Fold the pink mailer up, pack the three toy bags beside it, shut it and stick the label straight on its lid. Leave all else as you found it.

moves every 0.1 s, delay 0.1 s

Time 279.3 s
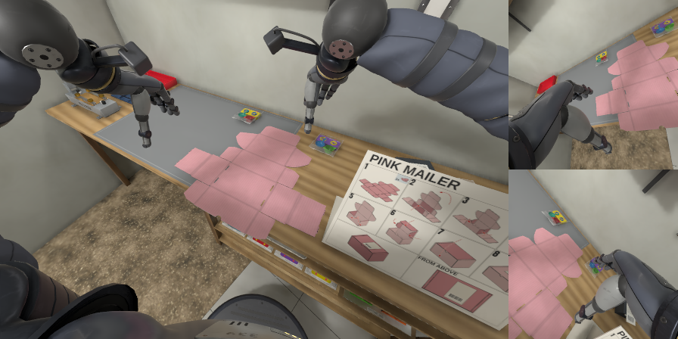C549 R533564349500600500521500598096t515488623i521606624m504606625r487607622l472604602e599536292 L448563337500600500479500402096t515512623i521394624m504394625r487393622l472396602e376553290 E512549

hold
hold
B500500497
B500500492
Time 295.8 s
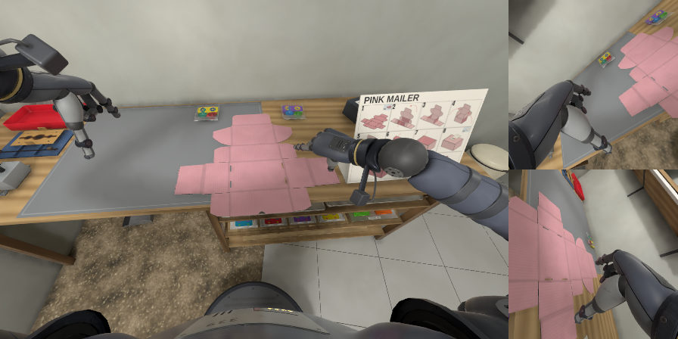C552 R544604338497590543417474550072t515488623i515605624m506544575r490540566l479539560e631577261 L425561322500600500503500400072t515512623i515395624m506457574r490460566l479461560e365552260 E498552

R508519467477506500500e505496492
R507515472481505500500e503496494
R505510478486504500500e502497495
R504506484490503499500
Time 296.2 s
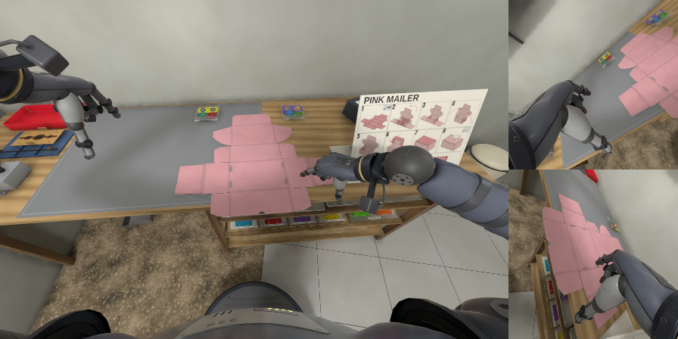C552 R548614321499600507423495564072t515488623i515605624m506544575r490540566l479539560e633575257 L425562322500600500503500400072t515512623i515395624m506457574r490460566l479461560e365552260 E498552

R502503491494501499500
R501502496
hold
R500500500
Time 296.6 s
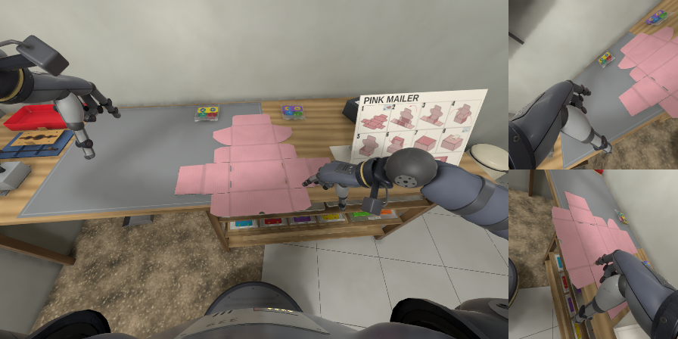C552 R549615317500600500424500566072t515488623i515605624m506544575r490540566l479539560e633574256 L425562322500600500503500400072t515512623i515395624m506457574r490460566l479461560e365552260 E498552

hold
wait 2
R492504511 L505517514502504501500t500495502i500511502
R484508522 L511534529505508502500t500488501i500517498
R479511528 L513543536506511503500t500489501i500516497
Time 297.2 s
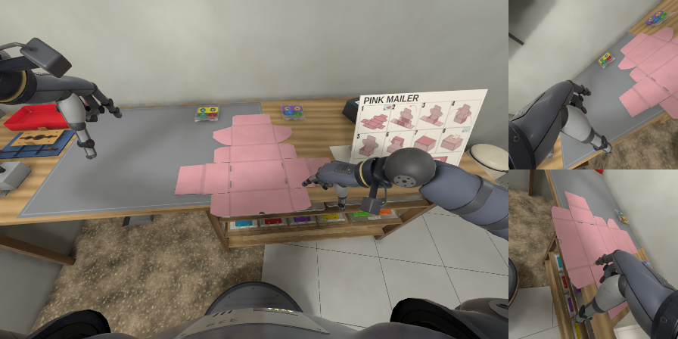C552 R547616319500600500424500565072t515488623i515605624m506544575r490540566l479539560e631577259 L425564325499600501501501400070t515512623i515397624m506457574r490460566l479461560e365553261 E498552

R479511527 L513543537506511503500t500489500i500512489
R480509525 L513542535506510503500t500491495i500505493
R480509525 L513541534507510503500t500488488i500504492
R480510526 L513542534507511503500t501488492i500502500
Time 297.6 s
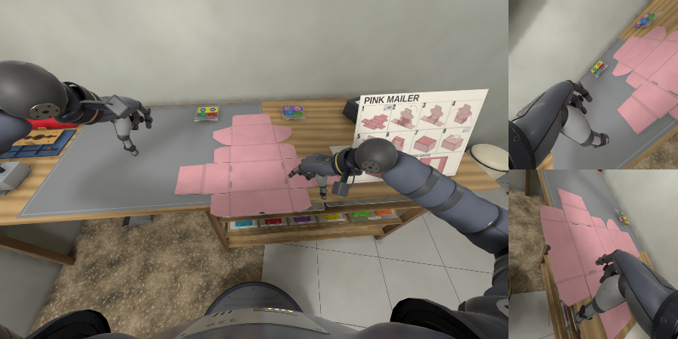C552 R538621331500600500424500565072t515488623i515605624m506544575r490540566l479539560e619591273 L431584342495599510484510402043t515495623i515417616m506457574r490460566l479461560e368563266 E498552

R480510526 L513543535507511502500t500486500i501512495m500500498r500499498l500499498
R480510525 L513543535507511502500t500501500i500501497m501500500r500499500l500499500
R480510525 L513542535507511503500t499500496i500499500m500500501e512519514
R480510525 L513542535507510503500t500493494i500504501m500500499r500500499l500500499
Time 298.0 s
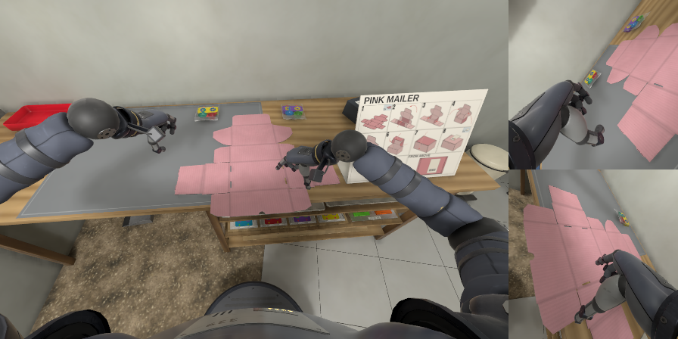C552 R529625342500600500424501565072t515488623i515605624m506544575r490540566l479539560e609596282 L437602357494598520468517407030t516484618i516423611m507457574r490459565l478460559e373572272 E498552

R481510526 L513541535507510503500t499503496i499498499m499500500r500501500l500501500
R480509526500501501500 L513542535506511503500t500501501i500502499
R480510526 L513542535506511502500t500496499i501506496m500500498r500500498l501500499
R480510525 L513543535507510502500t500502497i500497499m500500501r500500501l501500501
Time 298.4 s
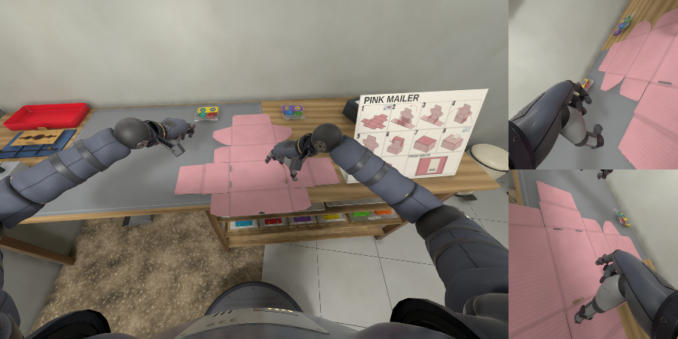C552 R520629353500600499425500566072t515488623i515605624m506544575r490540566l479539560e598599290 L442619372494595529453523415031t515485614i515422612m506457574r490460565l478461559e381580279 E498552

R482509523501500500500 L512539532507509503500
R489505515 L508525520504506502500t500506498l500500501
R496502505
L500499501
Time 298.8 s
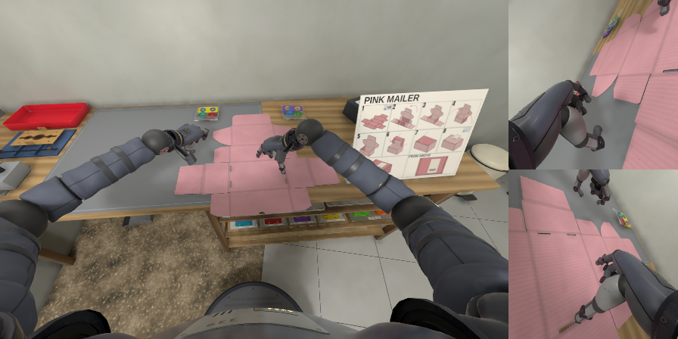C552 R514633361500600499425500566072t515488623i515605624m506544575r490540566l479539560e591599293 L446633383494593536444527422033t515486610i515419611m506457575r490460566l479461560e387585283 E498552

hold
L500500500501500500500
hold
hold
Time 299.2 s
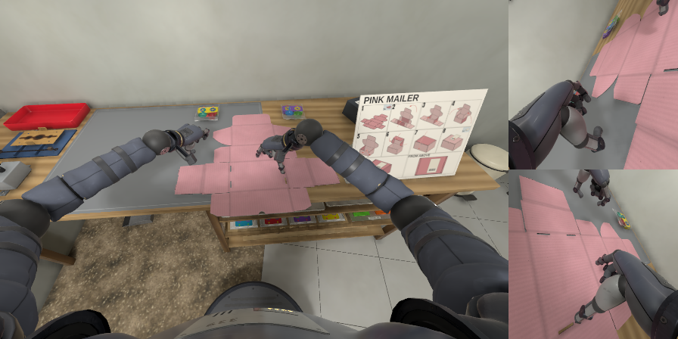C552 R514633361500600500425500566072t515488623i515605624m506544575r490540566l479539560e591599294 L446632383495593537444528422034t515487610i515419611m506457575r490460566l479461560e387585283 E498552

hold
hold
hold
hold
hold
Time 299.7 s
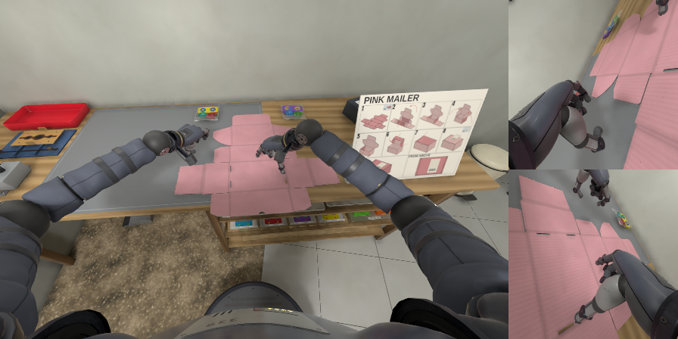C552 R514633361500600500425500566072t515488623i515605624m506544575r490540566l479539560e591599294 L446632383495593537444528422034t515487610i515419611m506457575r490460566l479461560e387585283 E498552

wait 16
R501511499 L500512499
R501521497500499500500 L500524497
R501521497 L501524497
R500514499 L500516499
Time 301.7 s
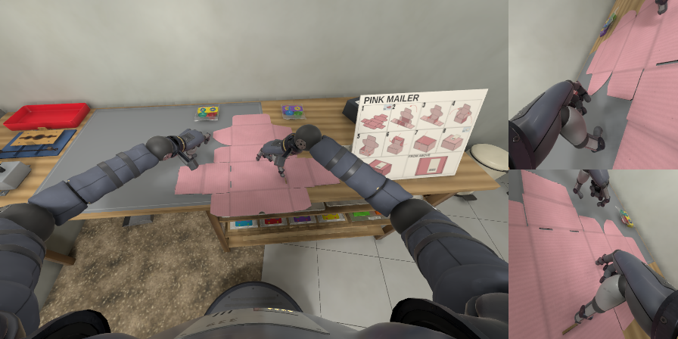C552 R515639360500600500424500565072t515488623i515605624m506544575r490540566l479539560e591601292 L446640382495593537444528422034t515487610i515419611m506457575r490460566l479461560e388588282 E498552

R500509500 L500510500
R500506500 L501507500
R500504500 L501504500
hold
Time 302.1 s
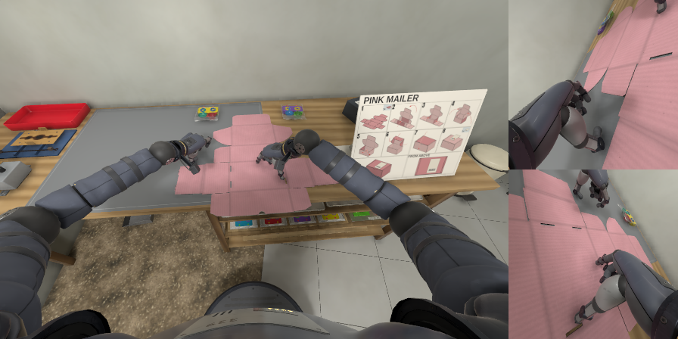C552 R514641361500600500424500565072t515487623i515605624m506544575r490540566l479539560e591602292 L446642383494593537444528422034t514487610i515419611m506457575r490460566l479461560e389590283 E498552

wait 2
Lt502501501
R498503500t500502501
R491503499
R485503499t501502501
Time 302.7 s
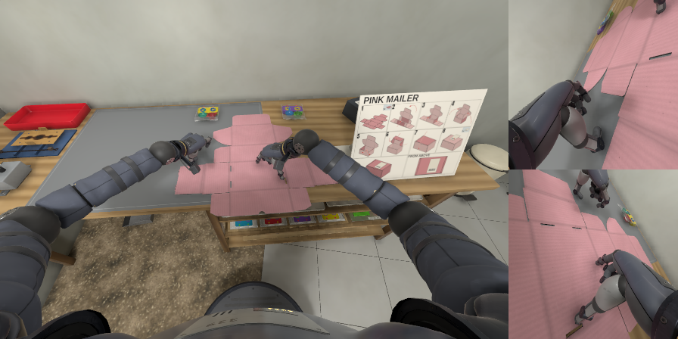C552 R513641361500600500424500565073t514486622i514605624m506544575r490540566l479539560e590603292 L446642383494593537444527422034t514487610i515419611m506457575r490460566l479461560e389590283 E498552

R482503498t502503501 Lt503501501
R482503498i501501499
R481503498t503504501i502501499
R481503499t503505502
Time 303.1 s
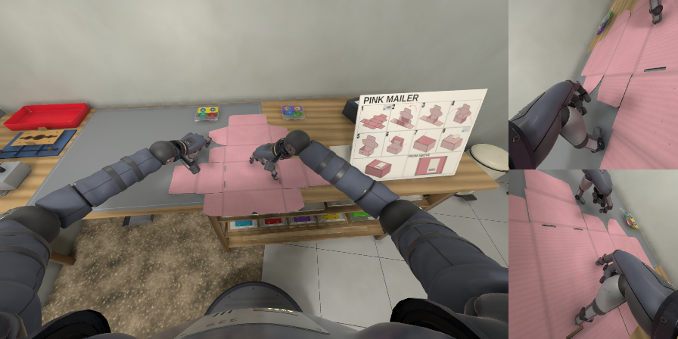C552 R507641360500600500424500565074t514486622i514605623m506544575r490540566l479539560e586603293 L446642383494593537444527422034t514487610i515419611m506457575r490460566l479461560e389590283 E498552

R481503499i502500500 Lt503501501
R484503499i502498501
R491503499t503506502i501495502
Rt503507502i501493502
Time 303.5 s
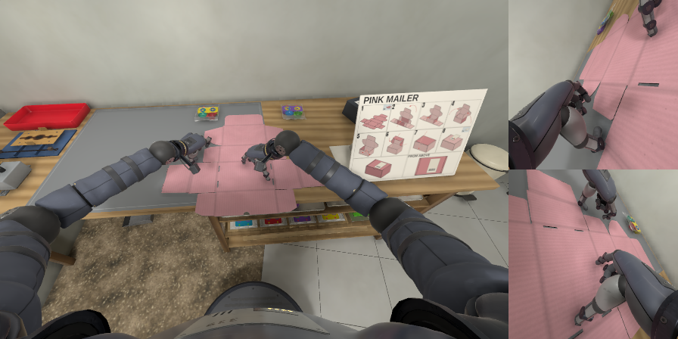C552 R500641360500600500424500565073t515486622i516605623m506544575r490540566l479539560e581604295 L446642383494593537444528422034t515487610i515419611m506457575r490460566l479461560e389590283 E498552

Rt503507502i501492503 Lt503501501
Ri501491503
Ri501490503
Rt502506502i501489503
hold
R500505499t501505502i500490502 L502502500500501500500
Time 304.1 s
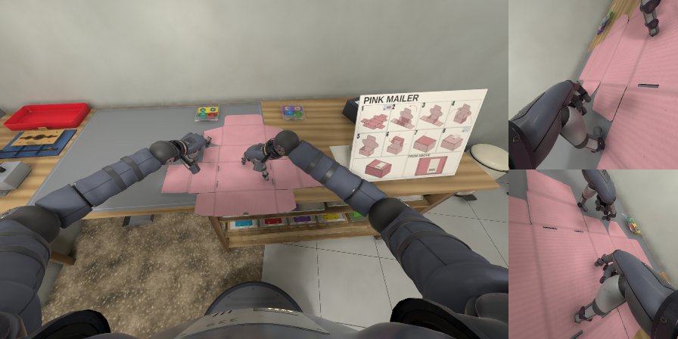C552 R500641360499600501424499565069t516488623i516601625m506544575r490540566l479539560e581604295 L446642383494593537444528422034t515487610i515419611m506457575r490460566l479461560e389590283 E498552

R500507499 L505499502500503500500t504502502
R500509499 L508498503
R501511499i501493501 L509500504500501499500t502501501
R502512499 L507503504
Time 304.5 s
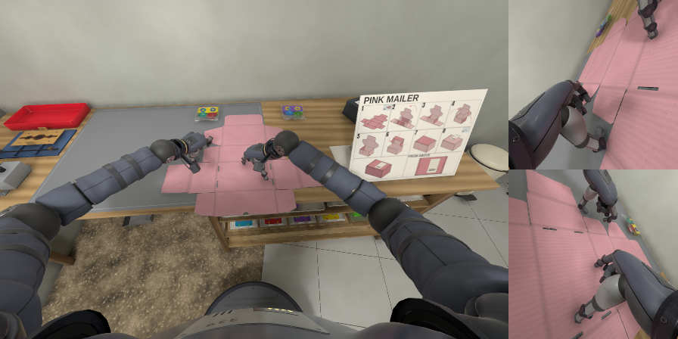C552 R500641360499600501424498565068t515488623i515598626m506544575r490540566l479539560e581604295 L449641383495593537441527424036t518489612i515419611m506457575r490460566l479461560e390589284 E498552

Rt501505502 L503503504t500499499
Ri501492502 Lt499499499
hold
Lt498499500
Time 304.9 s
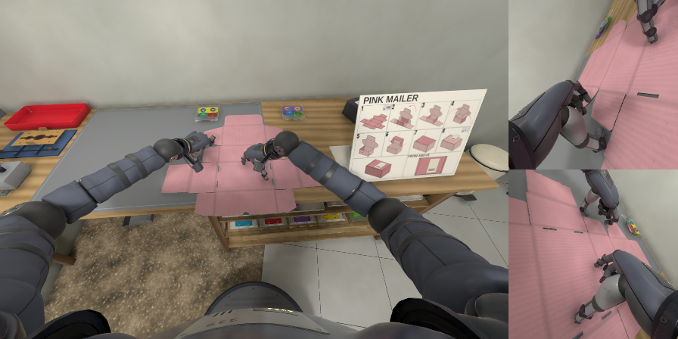C552 R500641360498600502424498565068t516487623i515599625m506544575r490540566l479539560e581604295 L450642384496593537441528424035t517488610i515419611m506457575r490460566l479461560e391589285 E498552

hold
Lt498500500
Rt500506502 L499502503
hold
Ri500493501
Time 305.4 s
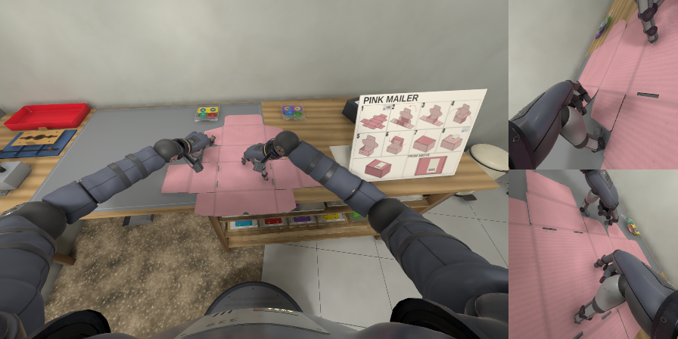C552 R500641360498600502424498565068t515487623i515598626m506544575r490540566l479539560e581604295 L450642385496593537442528424034t515487610i515419611m506457575r490460566l479461560e391589285 E498552

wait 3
R502512499i501493502
hold
R502513499
R502514499
R502515499
Ri501494501
Rt500507502i501495501
hold
Ri501496501
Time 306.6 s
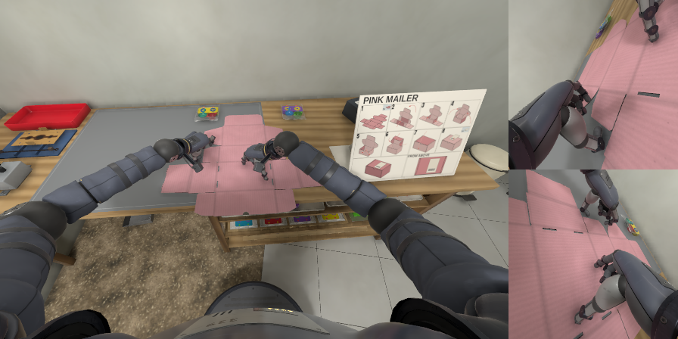C552 R499641361498600502424497565069t515487623i515598626m506544575r490540566l479539560e581605296 L450642385496593537442528424034t515487610i515419611m506457575r490460566l479461560e391589286 E498552

Rt501507502 L502502502
L505502502
L507502501
Rt501508502 L507502501e502499503
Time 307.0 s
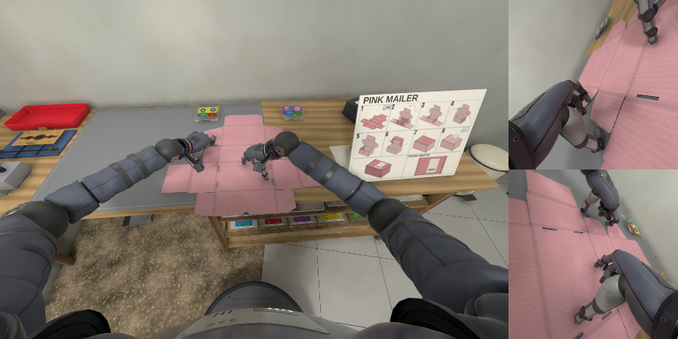C552 R500641361498600502424498565069t515487623i515599626m506544575r490540566l479539560e581605296 L451642385496593537441528424034t515487610i515419611m506457575r490460566l479461560e392590286 E498552

Ri502496501 L505501502t501500500
Ri502497501 L504500502t503499500
L504498502t504499499
L504495502t505498499
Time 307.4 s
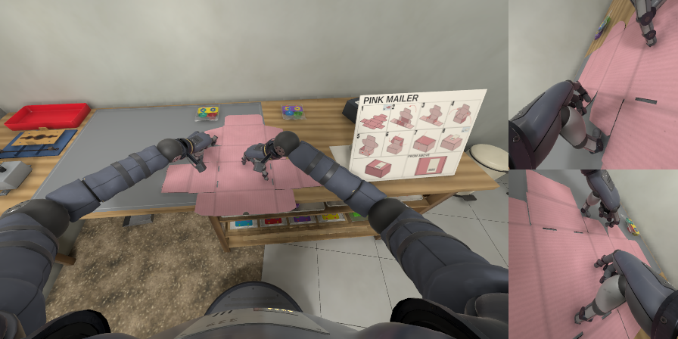C552 R500641361498600502424498565069t515487623i515599626m506544575r490540566l479539560e581605296 L452642385495593537441527424035t512488611i515419611m506457575r490460566l479461560e392589287 E498552

L505490502
L508486502t506498499
Ri501498500 L511483502
Rt501509502 L515482502t507497499
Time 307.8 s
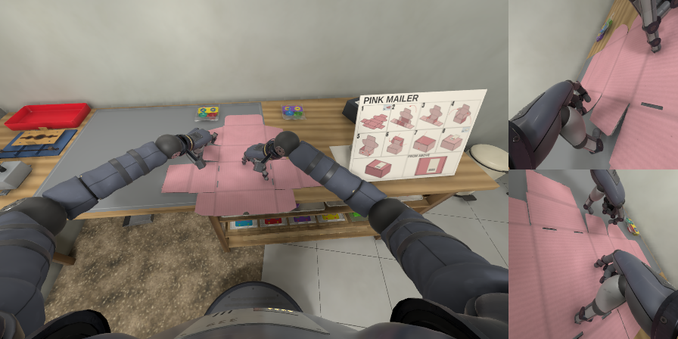C552 R500641361498600502424498565069t515487623i515599626m506544575r490540566l479539560e581605296 L453637385495593537441527424035t512488611i515419611m506457575r490460566l479461560e392588287 E498552

Ri501499500 L520484503
L523487503t508497499
Rt501508502i502497501 L528492503t509497499
Rt501506501i502496501 L531498503
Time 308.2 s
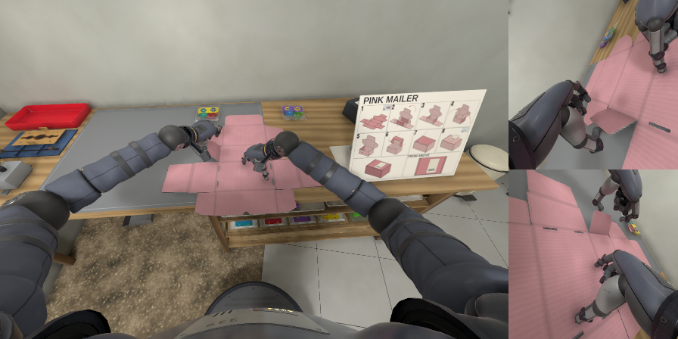C552 R500641361499600502424498565069t515488623i515600625m506544575r490540566l479539560e581605296 L461628386495593537441528424033t513486608i515419611m506457575r490460566l479461560e394586291 E498552

Rt501505501 L531505504502500498500t509499501
Rt501504501i502495502 L528512506506500495500t507502502
Ri502494502 L523518506509500492500
R500515499i501493502 L519520504511500491500t500504502
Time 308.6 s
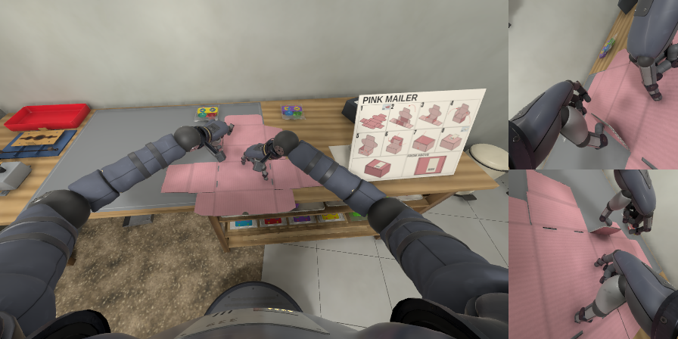C552 R500641361499600501424498565069t516488623i516600626m506544575r490540566l479539560e580604296 L473630387501590544443537427032t521485609i515419611m506457575r490460566l479461560e401593292 E498552

L512520502509499493500t499503502
L506519501505499496500t498503502
L502517502502500498500t497502501
L500515502t496502500
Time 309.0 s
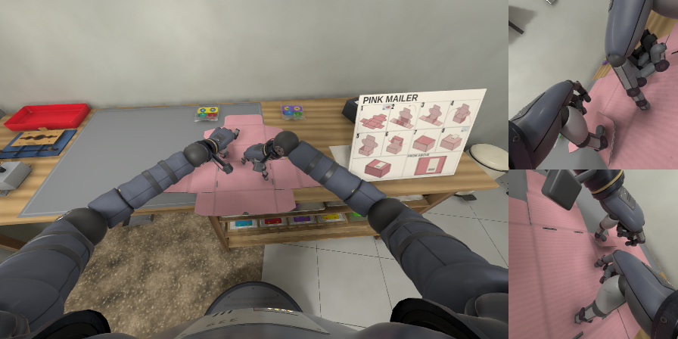C552 R499641361498600502424498565069t515487622i515599626m506544575r490540566l479539560e580605296 L476636387507585551446547430034t520487611i515419611m506457575r490460566l479461560e405602287 E498552

Ri502495501 L497500502499500501500t496501500
L493480503496500503500t496501500
Ri502496501 L486470503494500504500e482468514
L479472502493500505500
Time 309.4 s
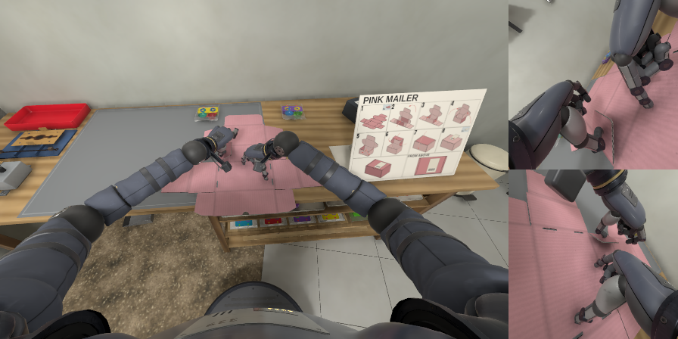C552 R499641361498600502424498565069t515487622i515599625m506544575r490540566l479539560e580605296 L473630387504588548445542428035t515488611i515419611m506457575r490460566l479461560e401595290 E498552

R502515499 L473478494492500506500t500499499
L471482482492500506500
Rt500505501i501495501 L473489469493500505500
Ri501495501 L478497459
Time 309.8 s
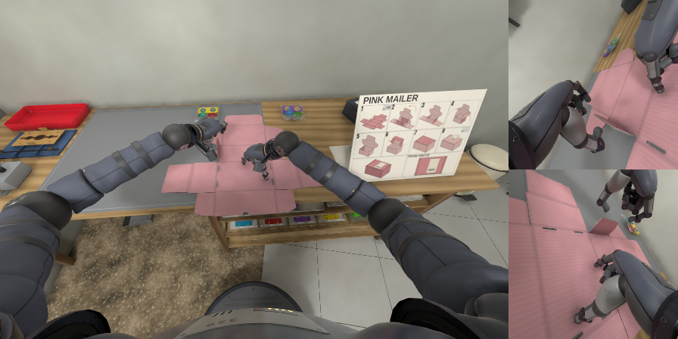C552 R500641361498600502424498565069t516487622i516599626m506544575r490540566l479539560e581605295 L463623381497592540442531425034t515487610i515419611m506457575r490460566l479461560e393587290 E498552

L482504453498500501500
L485507450e471496465
L488508451
Ri501494501 L490510452
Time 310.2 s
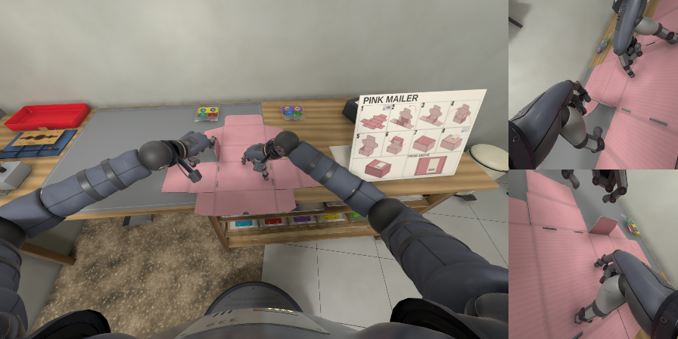C552 R500641361498600501424498565069t515487622i516599625m506544575r490540566l479539560e581604296 L455624357495592538441528424034t515487610i515419611m506457575r490460566l479461560e378584273 E498552

L491518455
Ri501493502 L492528458
Ri501492502 L494534468
L496534481
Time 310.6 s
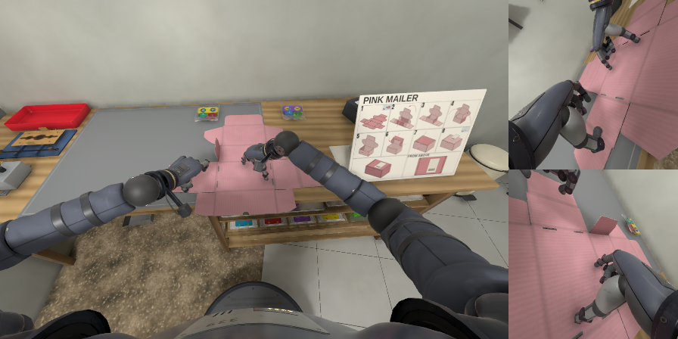C552 R500641361498600501424498565069t515487622i515599625m506544575r490540566l479539560e581604296 L452633339496593538441528424034t515487610i515419611m506457575r490460566l479461560e372585260 E498552

R501515499 L498529492
Rt499505501 L501521499
L502512502
hold
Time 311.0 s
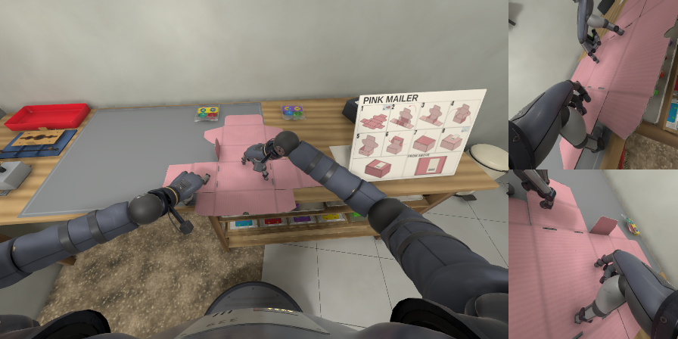C552 R500641361498600502424498565069t515487622i515599625m506544575r490540566l479539560e581604296 L452642337496593538441528424034t515487610i515419611m506457575r490460566l479461560e373588257 E498552

hold
Lt501500501
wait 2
L502502502
L505502502
L507502503
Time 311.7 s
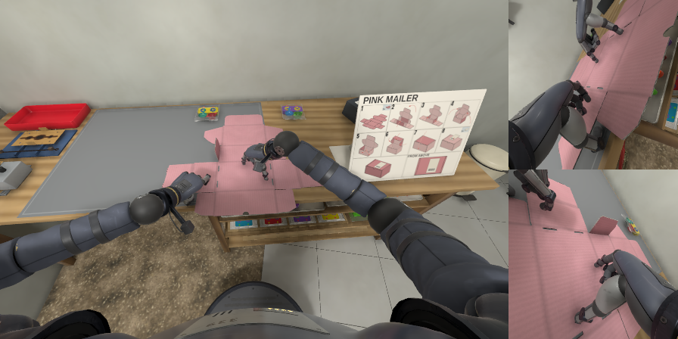C552 R500641361498600502424498565069t515487622i515599625m506544575r490540566l479539560e580605296 L452642337495593537441528424034t515487610i515419611m506457575r490460566l479461560e374589257 E498552

L507502503
L505501502
L503500502t503500500
L503498503t504500500
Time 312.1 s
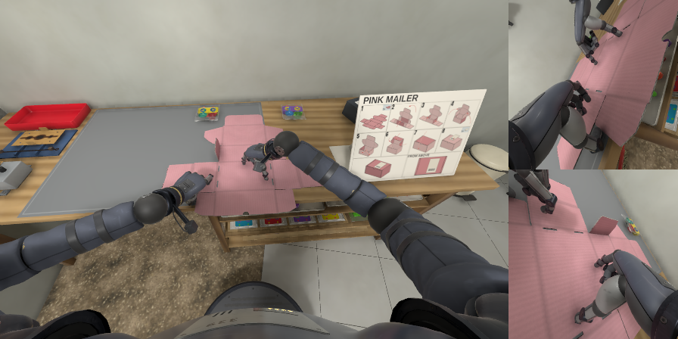C552 R500641361499600502424498565069t515487622i515599625m506544575r490540566l479539560e581605296 L454642337495593537441527424035t513488610i515419611m506457575r490460566l479461560e375590259 E498552

L503494502
L505489502t505498500
L507485502e499494507
L511483502
